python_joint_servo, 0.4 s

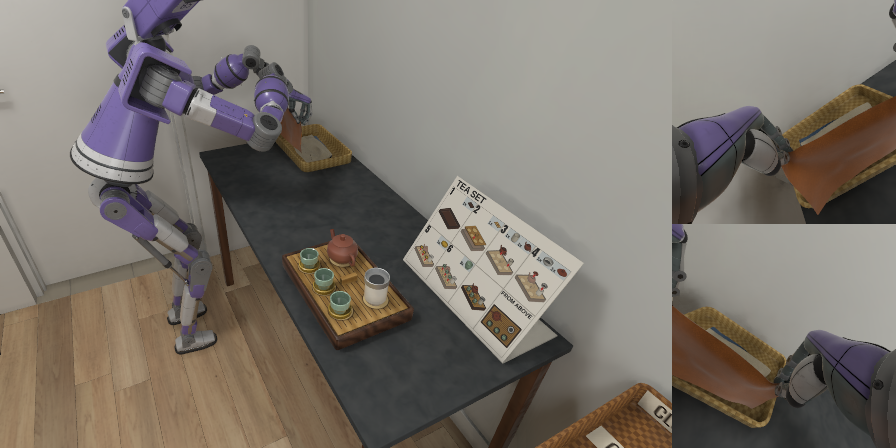R joints 83 21 -60 103 26 -94 60, 561 -23 963, 6 -1 -100, 100 0 6, 0, tips 14 36 123, 21 47 125, 7 47 122, -13 47 121. L joints 61 31 -25 110 25 -92 31, 565 190 963, 5 0 -100, -100 0 -5, 0, tips 15 -49 120, 23 -57 126, 4 -54 125, -13 -49 122. Torso joints 442. Base. Camera -65 -1518 1636, 38 72 -59, 89 -45 3
right.servo_j([1.450, 0.371, -1.054, 1.803, 0.452, -1.640, 1.054])
right.gripper.move(0.000)
right.move_thumb(0.014, 0.036, 0.123)
right.move_index(0.021, 0.047, 0.125)
right.move_middle(0.007, 0.047, 0.122)
right.move_ring(-0.013, 0.047, 0.121)
left.servo_j([1.064, 0.533, -0.430, 1.919, 0.442, -1.609, 0.537])
left.gripper.move(0.000)
left.move_thumb(0.015, -0.049, 0.120)
left.move_index(0.023, -0.057, 0.126)
left.move_middle(0.004, -0.054, 0.125)
left.move_ring(-0.013, -0.049, 0.122)
torso.move(0.442)
base.move(0.000, 0.000, 0.000)

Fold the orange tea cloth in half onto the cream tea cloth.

right.servo_j([1.479, 0.361, -1.067, 1.702, 0.443, -1.539, 1.021])
right.move_thumb(0.020, 0.074, 0.102)
right.move_index(0.018, 0.023, 0.111)
right.move_middle(0.005, 0.040, 0.118)
right.move_ring(-0.013, 0.048, 0.121)
left.servo_j([1.122, 0.492, -0.451, 1.783, 0.404, -1.513, 0.502])
left.move_thumb(0.020, -0.078, 0.102)
left.move_index(0.019, -0.030, 0.112)
left.move_middle(0.005, -0.043, 0.119)
